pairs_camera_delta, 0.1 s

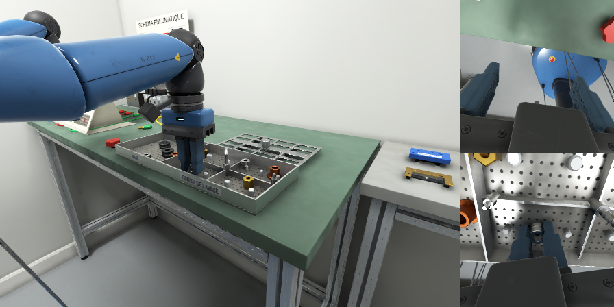R -81 28 493, 2 93 36, 91 13 -39, 18. L -476 -114 671, 2 93 36, 77 21 -60, 94. Base. Camera 224, -2 -93 -36

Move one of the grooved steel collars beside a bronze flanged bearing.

R: position x=-1 y=+0 z=-1 grip=+15 | L: position x=+0 y=+0 z=+0 rotation rx=-0.1 ry=+0.0 rz=+0.0 | base forward=+0 left=+0 turn_left=+0.0
